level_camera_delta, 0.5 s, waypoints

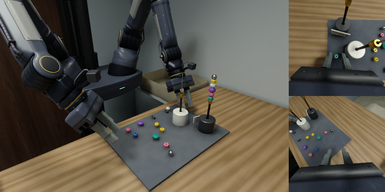R -86 294 377, 65 76 0, -1 0 -100, 34. L 171 358 637, 27 85 -44, -85 0 -52, 30. Base. Camera 1189, -1 44 90, 100 2 0

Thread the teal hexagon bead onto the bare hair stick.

R499499499500500501500 L502526496499500500500 B501500500
